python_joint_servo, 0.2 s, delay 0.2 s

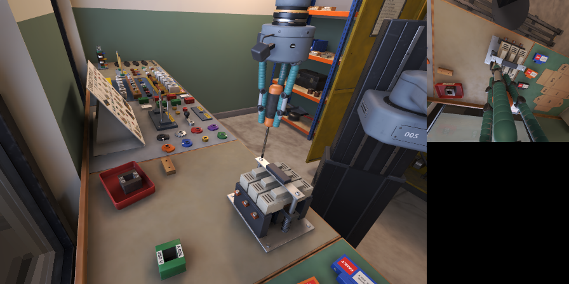R joints 1 83 19 105 -19 67 55, 249 -335 1125, -1 2 -100, -39 92 2, 28. Torso joints 883. Base. Camera 732 -283 1345, -78 -32 -54, -41 91 4
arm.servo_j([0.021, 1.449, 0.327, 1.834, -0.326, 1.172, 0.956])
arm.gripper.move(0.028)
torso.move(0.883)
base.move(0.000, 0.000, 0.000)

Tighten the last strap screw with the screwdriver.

arm.servo_j([0.016, 1.448, 0.317, 1.849, -0.336, 1.153, 0.007])
arm.gripper.move(0.019)
